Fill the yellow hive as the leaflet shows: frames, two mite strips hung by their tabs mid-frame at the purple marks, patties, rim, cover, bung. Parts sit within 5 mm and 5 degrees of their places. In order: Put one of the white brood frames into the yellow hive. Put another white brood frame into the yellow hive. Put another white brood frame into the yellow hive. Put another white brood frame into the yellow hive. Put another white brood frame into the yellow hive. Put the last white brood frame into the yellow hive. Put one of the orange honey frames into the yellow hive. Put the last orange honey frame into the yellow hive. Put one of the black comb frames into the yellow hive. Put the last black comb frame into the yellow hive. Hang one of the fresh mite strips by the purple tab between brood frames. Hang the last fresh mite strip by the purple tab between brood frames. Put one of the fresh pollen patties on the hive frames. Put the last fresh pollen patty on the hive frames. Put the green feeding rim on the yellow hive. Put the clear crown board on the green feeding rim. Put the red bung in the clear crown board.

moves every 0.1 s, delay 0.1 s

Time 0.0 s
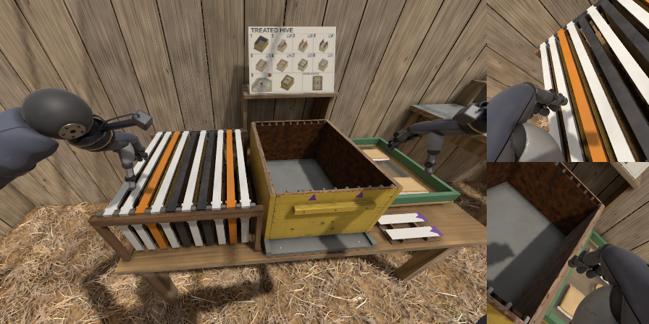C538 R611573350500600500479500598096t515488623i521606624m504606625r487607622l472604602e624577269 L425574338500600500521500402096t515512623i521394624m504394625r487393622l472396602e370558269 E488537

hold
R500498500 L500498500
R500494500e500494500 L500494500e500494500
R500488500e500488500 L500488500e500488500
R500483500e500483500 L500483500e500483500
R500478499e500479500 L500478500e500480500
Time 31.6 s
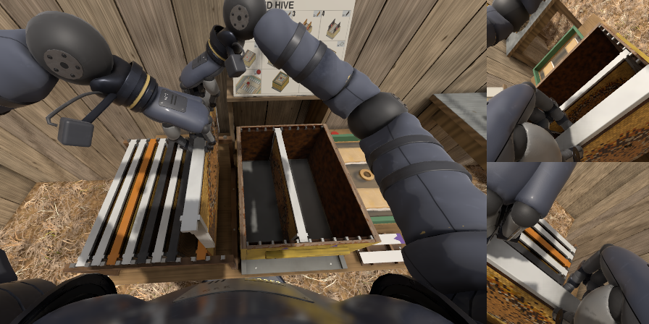C555 R471572345499599514400500495008t515531623i515564625m507545563r490543555l478542551e559558318 L473572311499599513400499495008t515469624i516436625m506455563r490457556l478458551e371539283 E500554

R555498505e542506489 L555498505
R555498506e540506487 L555498506
R555498506e539505485 L555498506
R555498506e536504484 L555498506
R555498505e534502483 L556497505
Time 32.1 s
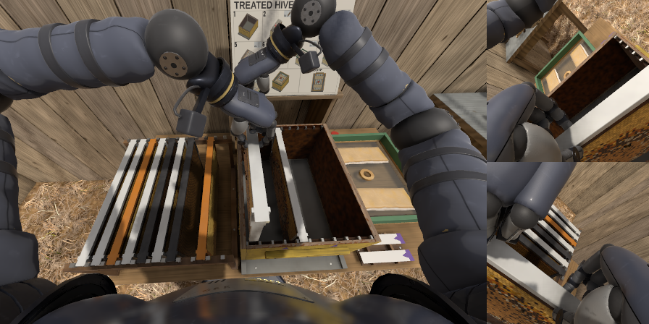C555 R500572349499599514400499495008t515531623i515564625m507545563r490543555l478542551e582561311 L502573314499599513400499495008t515469624i516436625m506455563r490457556l478458551e397532305 E500554

R555497505e532501482 L555497505
R555497505e530501481 L554497505
R554497505e527501481 L553498506
R551498505e524499482 L552497506
R544498505e519498485 L545497505
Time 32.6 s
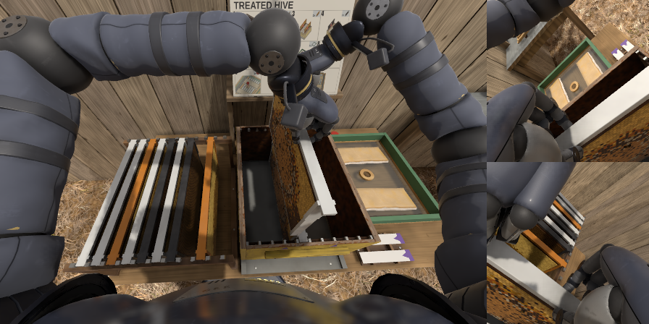C555 R530573353499599514400499495008t515531623i515564625m507545563r490543555l478542551e599563301 L531573318499599513400499495008t515469624i516436625m506455563r490457556l478458551e425529315 E500554

R536497503e514496489 L535497503
R523497501 L523497502
R512496500 L512496501
R504496500 L504496500
R500496499
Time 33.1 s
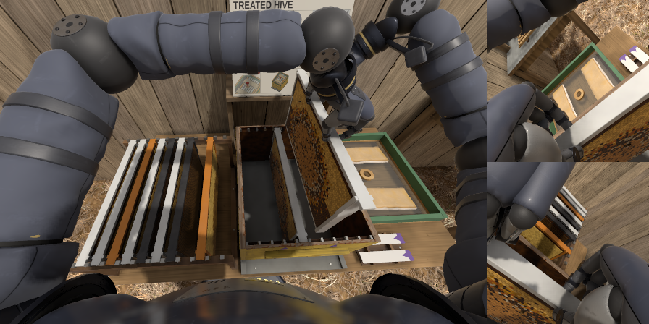C555 R544573355499599514400500495008t515531623i515564625m507545563r490543555l478542551e606563295 L546573320499599513400500495008t515469624i516436625m506455563r490457556l478458551e442529315 E500554

hold
hold
hold
hold
R498496497 L498496498
hold
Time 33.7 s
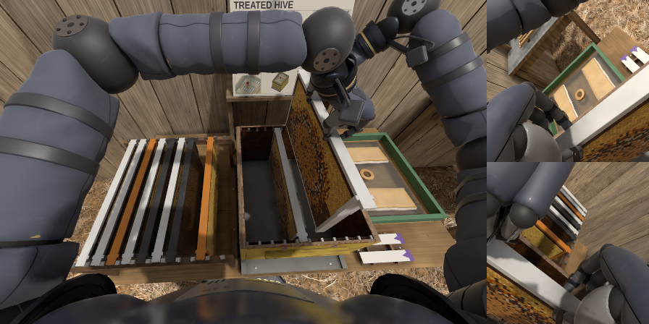C555 R544573355499599514400500495008t515531623i515564625m507545563r490543555l478542551e606563295 L546573320499599514400500495008t515469624i516436625m506455563r490457556l478458551e443529315 E500554

R498495497
L499496498
hold
hold
R500501498 L498500498
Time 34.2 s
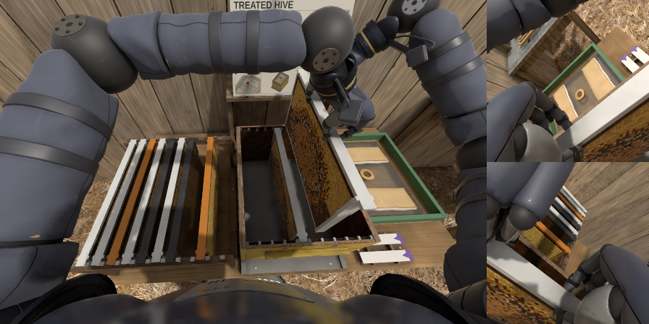C555 R544573355499599514400500495008t515531623i515564625m507545563r490543555l478542551e606562295 L546573320499599514400500495008t515469624i516436625m506455563r490457556l478458551e442529315 E500554

R500507498499501500500 L498506498499501500500
R500515498 L499514498
R499521498 L499521499
R500529498 L499529498
R499534498 L499534498
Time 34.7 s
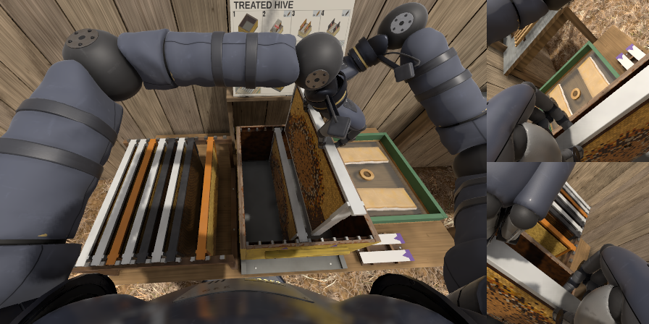C555 R544582355499599513400500496008t515531623i515564625m507545563r490543555l478542551e607566294 L546582320499599513400500496008t515469624i516436625m506455563r490457556l478458551e442533316 E500554

R498540498 L499540498e501519503
R498545498 L498545498e500522503
R499548498 L498548498e503524502
R499548498e502517490 L498548498e502526502
R498546498e501508495 L498546498e503527501
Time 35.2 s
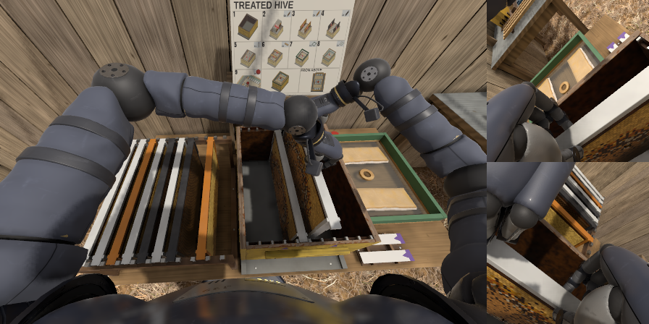C555 R544606355499599513400499496008t515531623i515564625m507545563r490543555l478542551e609575289 L545606320499599513400500496008t515469624i516436625m506455563r490457556l478458551e442544318 E500554

R498543498e498515492 L498543499e503525500
R498537498e496519494 L498538498e503523498
R498529498e496514495 L499529498e503518499
R499517498e498507497 L499517499501500500500e502512499
R499508498e499504498 L499509499e501507499
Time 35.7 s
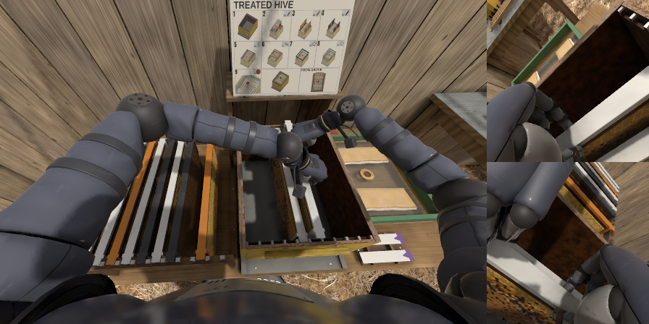C555 R543629354499599513400500496008t515531623i515564625m507545563r490543555l478542551e607584285 L545629320499599513400500496008t515469624i516436625m506455563r490457556l478458551e444559317 E500554

R499502498e500501500 L499502498e501502500
Le500500500
hold
hold
hold
